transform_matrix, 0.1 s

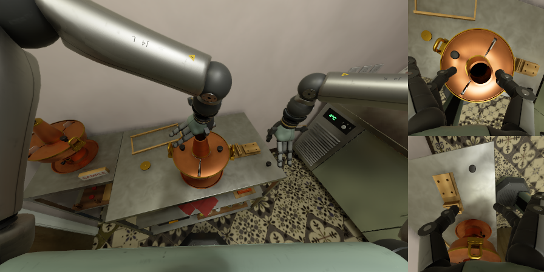R 508 -336 213, 1 2 -100, -99 -11 -1, 66, tips 0 -43 145, 23 100 132, 0 41 146, -23 102 130. L 514 12 309, 36 14 -92, 38 -92 0, 74, tips 0 47 145, 23 -103 129, 0 -45 147, -23 -103 129. Base. Head -1 49. Camera 134 -6 727, 66 -1 -75, -2 -100 0
right matrix: 0.112 -0.994 0.008 0.508 -0.994 -0.112 0.017 -0.336 -0.016 -0.010 -1.000 0.213; gripper: 0.066; thumb: 0.000 -0.043 0.145; index: 0.023 0.100 0.132; middle: 0.000 0.041 0.146; ring: -0.023 0.102 0.130
left matrix: 0.853 0.383 0.356 0.514 0.355 -0.924 0.144 0.012 0.384 0.003 -0.923 0.309; gripper: 0.074; thumb: 0.000 0.047 0.145; index: 0.023 -0.103 0.129; middle: 0.000 -0.045 0.147; ring: -0.023 -0.103 0.129
base: 0.000 0.000 0.000
head: -0.025 0.850

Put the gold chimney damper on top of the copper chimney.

right matrix: 0.112 -0.994 0.008 0.508 -0.994 -0.112 0.015 -0.335 -0.014 -0.010 -1.000 0.213; index: 0.023 0.103 0.128; middle: 0.000 0.041 0.147; ring: -0.023 0.102 0.129
left matrix: 0.872 0.383 0.305 0.519 0.361 -0.924 0.126 0.059 0.330 0.000 -0.944 0.321; gripper: 0.075
head: -0.022 0.850
